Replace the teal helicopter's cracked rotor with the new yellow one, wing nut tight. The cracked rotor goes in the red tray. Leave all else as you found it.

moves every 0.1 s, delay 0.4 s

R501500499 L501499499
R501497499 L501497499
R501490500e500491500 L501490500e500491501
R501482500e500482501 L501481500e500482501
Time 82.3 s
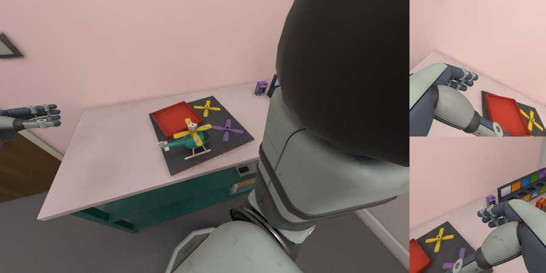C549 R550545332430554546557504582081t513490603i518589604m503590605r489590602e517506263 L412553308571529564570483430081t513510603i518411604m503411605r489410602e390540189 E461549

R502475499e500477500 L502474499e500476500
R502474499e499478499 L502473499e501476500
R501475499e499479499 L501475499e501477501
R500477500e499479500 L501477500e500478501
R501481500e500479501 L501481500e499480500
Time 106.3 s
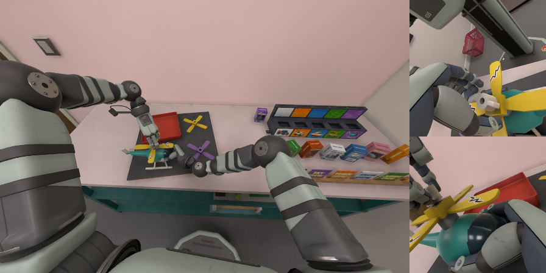C549 R449633338402518497496499600066t513501604i518578606m503581605r489576602e542578299 L443612336500600500458500591050t512492604i519430605m506430605r491467555e430533298 E508549

hold
hold
L501500499500497500500t500497500i500501500m500501500
L501500499500496500500t500494500i500505500m500504500
Lt500491500i500508500m500508500
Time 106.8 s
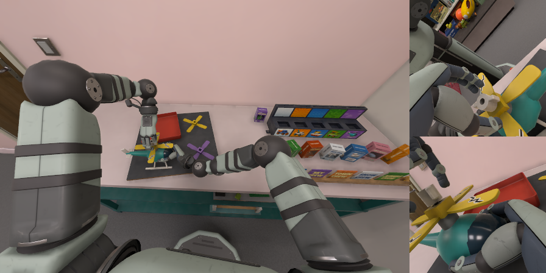C549 R449633338402518497496499600066t513501604i518578606m503581605r489576602e541578300 L442612336500600500495500600050t512492604i519430605m506430605r491467555e440534301 E508549

L501499498500498500500t500489500i500510500m500510500
Lt500489500i500511500m500511500
L501499498500498500500t500490500i500511500m500511500
Lt500490500i500510500m500511500
L501499499501498500500t500499500i500500499m499501500
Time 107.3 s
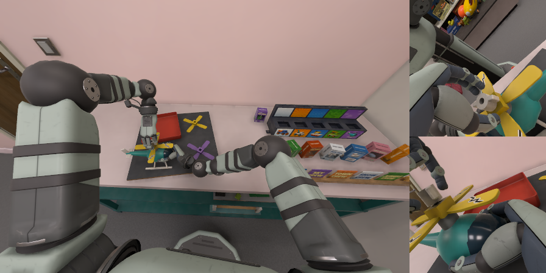C549 R449633338402518496496499600066t513501604i518578606m503581605r489576602e541578300 L442612336500600500491500600034t513484604i520438605m506437605r491467555e438534300 E508549

L501499498501497500500t501492497i500501499m499501498r500499498
L501500498500494500500t502484493i499505497m499504496r500500497
L501500498500489500500t502480492i499508497m500507496
L501499499500483500500t502482493r500500498
Rr502495500 L501498498500474500500t502481494i499509498m500508498r500500498
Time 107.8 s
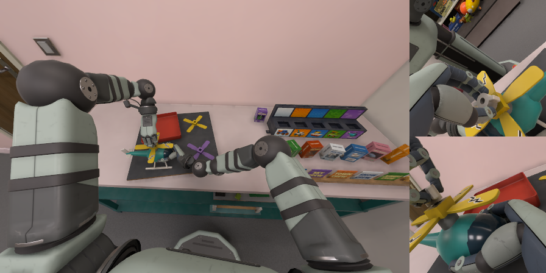C549 R449633338402518496496499600066t513501604i518577606m503581605r489576602e541578300 L443612336500600500487500599017t512476605i520446605m505447605r491466555e438533300 E508549

L501499498500466500500r500500498
L501499498500456500500t502483495i499508498m499507498r500500498
L502499499500449500500t502485495i499507498m499506498r500500498
L502499499500446500500t502487496i499505498m500505498r500499498e466488472
L502499499500445500500t503484495i498506498m500506498r500499498
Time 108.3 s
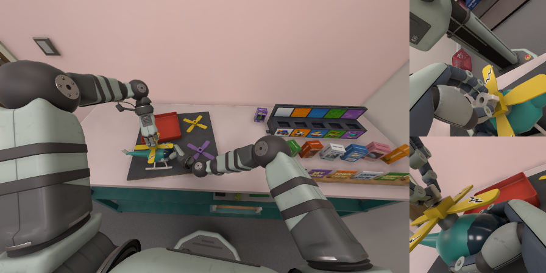C549 R449633338402518496496499600066t513500604i518577606m503580606r490576602e542578299 L443612336500600500452500588014t512474604i520448605m505448604r491466551e428533297 E508549

L502499499501445500500t503482494i498507498m500507497r500499498
L502499499501445500500t503480492i498508497
L502499499500445500500r500499499
L502500499500446500500
L502500500500445500500
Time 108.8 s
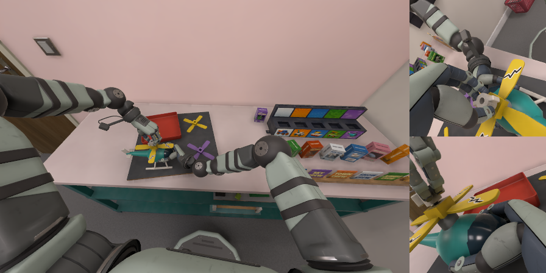C549 R450633338402518496496499600066t513500604i518577606m503580606r490576602e542578300 L443612336500600500402500522014t512475604i520448604m505449604r491465548e415527286 E508549

L502500500500444500500
L501500499500444500500
L501500499501445501500
L500500500500446501500
L500500500500446500500
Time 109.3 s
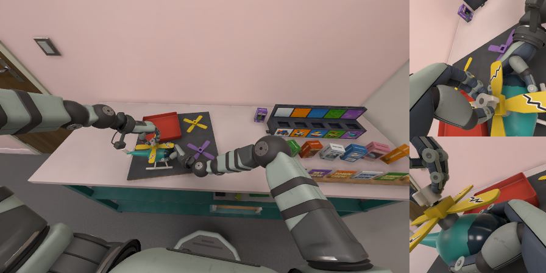C549 R450633339402518497496499600066t513500604i518577606m503580606r490576602e542578300 L443612337501600499436500424014t511475604i519448604m505449604r491464547e412517268 E508549

L500500500500446500500
L500500499500446501500
L499499499500444501500
L499499499500443500500
L500499499500444500500
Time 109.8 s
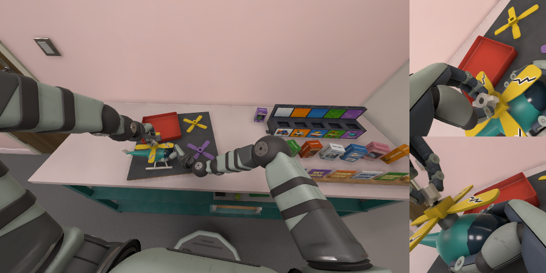C549 R449633338402518496496499600066t513500604i518577606m503580606r490576602e541578300 L442612337501600500527499404014t512474603i519448604m505448604r491464547e441509269 E508549

L500499499500445500500
L500499498500444500500t504480493m499508497
L500499498500444500500
L500499498500444500500
L500499498500445500500
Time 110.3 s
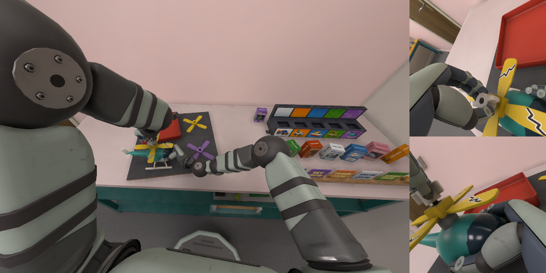C549 R449633338402517497496499600066t513500604i518577606m503580606r490576602e541578300 L442611337500600500592500460014t512474603i519448604m505448604r491464547e462513274 E508549

L501499498500444500500
L501499498499445500500
L501499498499446500500
L501499498500447500500
L501499498500454500500
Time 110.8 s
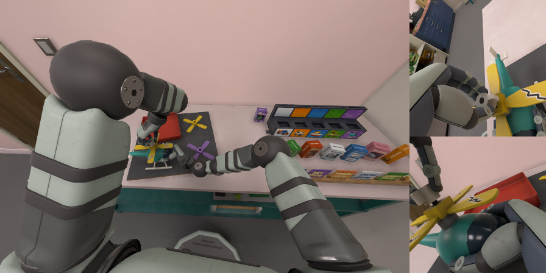C549 R449633338402518496496499600066t513500604i518577606m503580606r490576602e541578300 L442611336500600501577500564014t513474604i519447604m504449604r491464547e465527292 E508549

L501499498500464500500t502484494m500506497
L501499498500479500500t501488496i500506498m500504498
L501499498500492500500
hold
hold
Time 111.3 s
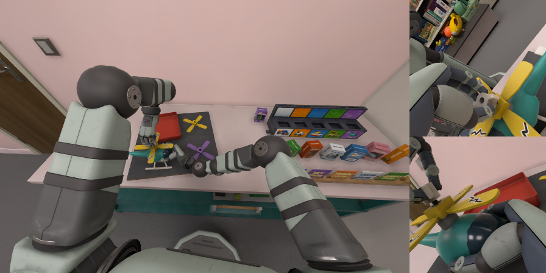C549 R449633338402518496496499600066t513500604i518577606m503580606r490576602e541578299 L443611336500600500507500600014t513474604i519447604m504449604r491464547e457536301 E508549

L501499497500502500500t501493498i499503499m500503499
L501499497500503500500t500499500i500501500m500501500
L501499498500504500500t500501500i500499500m500499500
L501499498501504500500i500499500
L501500498501504500500i500499500m500498500
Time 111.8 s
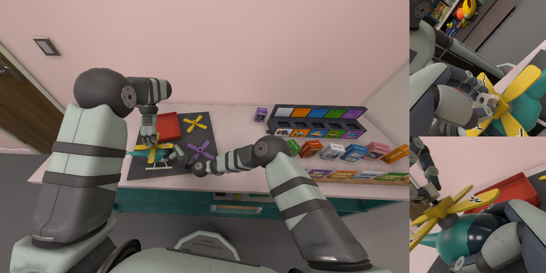C549 R449633338402518496496499600066t513500604i518577606m503580606r490576602e541578299 L443611336500600500495500600015t513475604i520447604m504448604r491464547e453538303 E508549

L501500498500504500500t500500499i500498500m500498500
L501499498500505500500t500504500i500495500m500495500
L501499498500506500500t500509500i500491500m500491500r500501504
L500499498500511500500t499512501i500488501m500488501
L500500499500517500500t500512501i500487501m501487501r500501505
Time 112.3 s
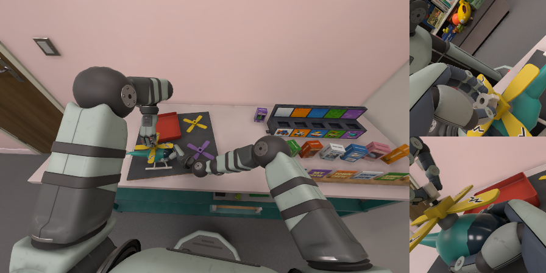C549 R449633338402518496496499600066t513500604i518577606m503580606r490576602e541578300 L443611336500600500501500600018t513477604i520446605m504447604r491464547e454537302 E508549

L501499499500526500500i500492500r500501504
R501499499 L501499498500535500500t500504500i500497500r500501504
L500499498501545500500
L500499498501551500500
L500499499501554500500
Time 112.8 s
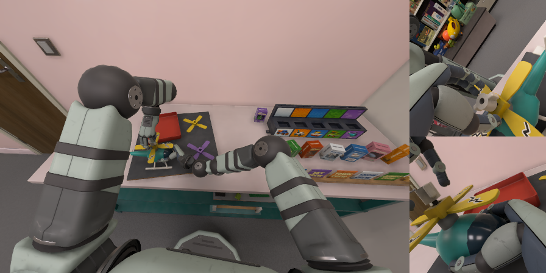C549 R449633338402518496496499600066t513500604i518577606m503580606r490576602e541578299 L442611336500600500521500598046t513490605i520431606m505432605r491466552e458536301 E508549

L500499499500555500500
L500499500500555500500e508478470
L500499500501554500500
L500499500501554500500
L500500500501555500500
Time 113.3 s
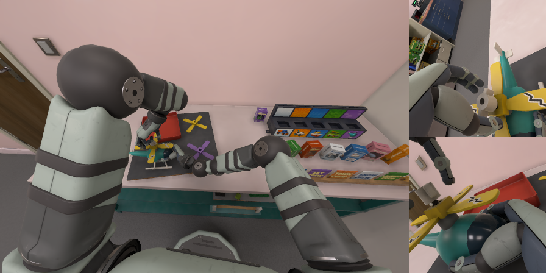C549 R449633338402518496496499600066t513500604i518577606m503580606r490576602e541578300 L442611336501600500592500539050t513492605i520430605m505430605r491466555e465524288 E508549

L501500500501554500500
L501499500501555500500
Rt501530498i499484500r500495501 L501499500500555500500
L501499500500555500500
L501499500501553500500
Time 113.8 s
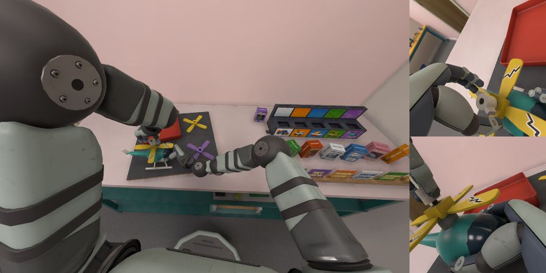C549 R449632338402518496496499600066t513500604i518577606m503580606r490576602e541578300 L442611337500600500588500453050t513492605i520430605m505430605r491466555e464515275 E508549

L501499499501553500500
L502500499501554501500
L502500499501555501500
L502499499500556501500
L501498499500555501500
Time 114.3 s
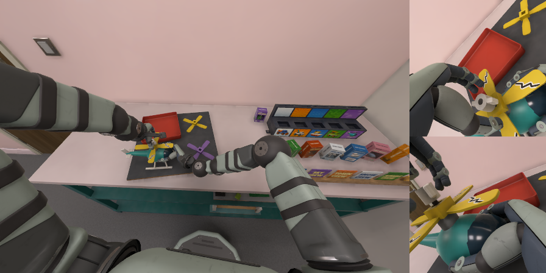C549 R449632338402518497496499600066t513500604i518577606m503580606r489576603e541578300 L443612337501600500503500400050t513492605i520430605m505430605r491466555e432509267 E508549

L501498499500556500500
L501499499501556500500
L501499498500555500500
L501499497500555500500
L500499498500555500500
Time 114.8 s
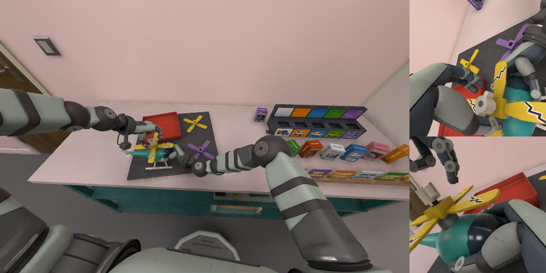C549 R449632338402518496496499600066t513500604i518577606m503580606r489576603e542578300 L444612337500600500425500434050t513492605i520430605m505430605r491466555e413517268 E508549

L500500498500555501500
L500499497500555501500
L501499497500556500500
L500499498500555500500
L500500498500553500500
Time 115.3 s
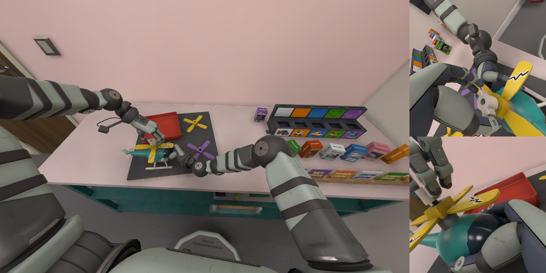C549 R449632338402518497496499600066t513500604i518577606m503580606r489576603e542578300 L443612337500600500407500536050t513492605i520430605m505430605r491466555e416528287 E508549

L500499498500546501500
L501499498500537501500
L501499498500522500500
hold
hold
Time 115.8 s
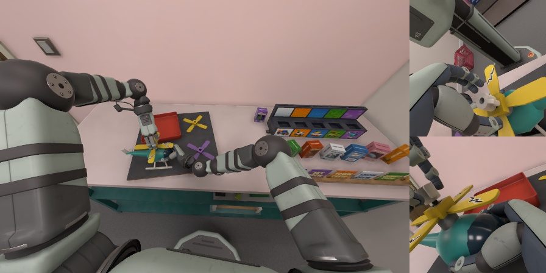C549 R449632338402518497496499600066t513500604i518577606m503580606r489576603e542578299 L443611336501600500468500595050t513492605i520430605m505430605r491466555e430532298 E508549

hold
hold
L500499498500498501500t500496500i500503500m500503500
L500499497500497501500t500493500i500506500m500507500
Rr501496500 Lt500490500i500509500m500510500
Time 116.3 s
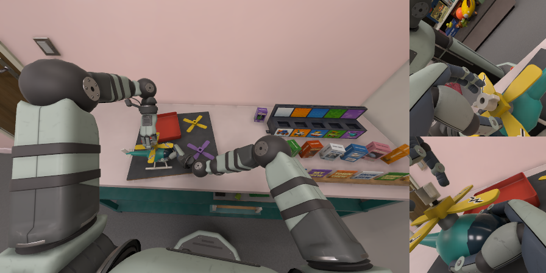C549 R449632338402518496496499600066t513500604i518577606m503580606r489576603e541578300 L443611336501600500494500600050t513492605i520430605m505430605r491466555e439533300 E508549

L501499498500499500500t500489500i500511500m500511500
L501499499500499500500t500489500i500511500m500511500
L501499499500498500500t500489500i500511500m500511500
Lt500491500i500506500m500506500
L500499498500498500500t500502500i500506500m500505500
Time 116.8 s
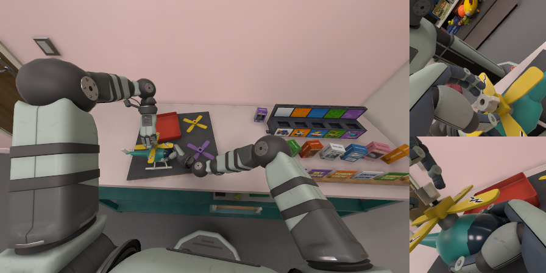C549 R449632338402518496496499600066t513500604i518577606m503580606r489576603e541578300 L442611336500600500491500600035t513484605i520437606m505438605r491466555e439533300 E508549

L501499498500497500500t500494498i499503499m500502499
L501499498500494500500t501485494i499506497m499506496r500500498
L501499499500488500500t503476491i498509496m499509495
L501499499500483500500r500500497
L501499498500474500500t503478492i498510497m500510496
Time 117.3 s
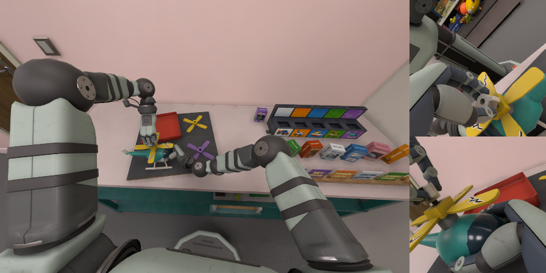C549 R449632338402518496496499600066t513500604i518577606m503580606r489576603e541578300 L442611336500600500488500599017t512478605i520449606m506449606r491466555e438533300 E508549

L502499498501466500500r500500498
L502499498501456500500r500500498
L502499499500448500500r500500498
L501499499500444500500e465488471
L501499499500444500500r500499498
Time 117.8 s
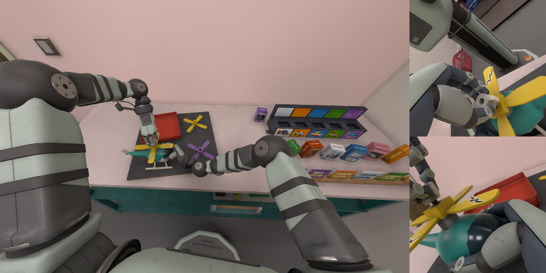C549 R449632338402518496496499600066t513500604i518577606m503580606r489576603e542578299 L443611336500600500452500588014t512475604i520449605m505449605r491466552e428532297 E508549

L502499499500444500500
L502499499500444500500
L502499499500445501500r500499498
L501499499500444501500
L501500499501444500500
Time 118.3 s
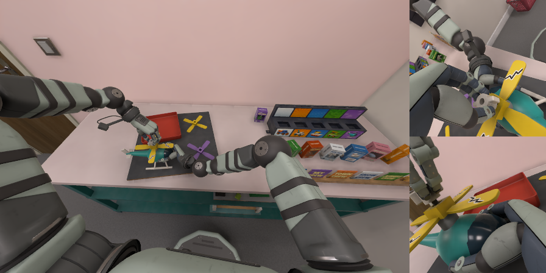C549 R450633338402518496496499600066t513500604i518577606m503580606r489576603e542578300 L443611336500600500400500509014t512475604i520449605m505449605r491466549e412525282 E508549

L501500499501444500500
L501500499500444500500
L500500499500444500500
L500500499500445500500
L500500499500446501500
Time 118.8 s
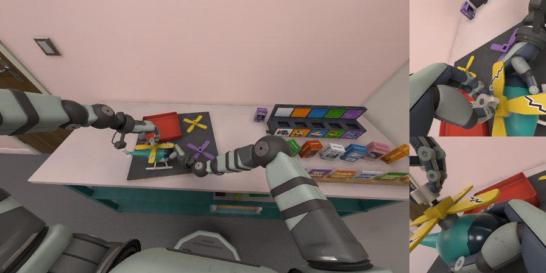C549 R450633338402518496496499600066t513500604i518577606m503580606r489576603e542578300 L443611337500600500438500422014t512475604i520450605m505449605r491465547e412517267 E508549

L500500499499445500500
L500500499500445500500
L499499499500444500500
L499499499500444500500
L499499499501443500500
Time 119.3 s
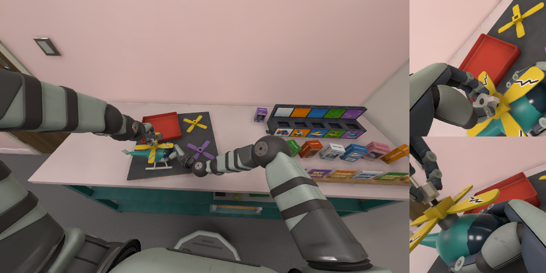C549 R449633338402518496496499600066t513500604i518577606m503580606r489576603e541578300 L442611337499600500522500402014t512475604i520449605m505449605r491465547e436509267 E508549

L499499498501443500500
L500499498501443500500
L500499498500444500500
L500499497500443500500
L500499497500444500500t504478492i498511496m499510495r500499500
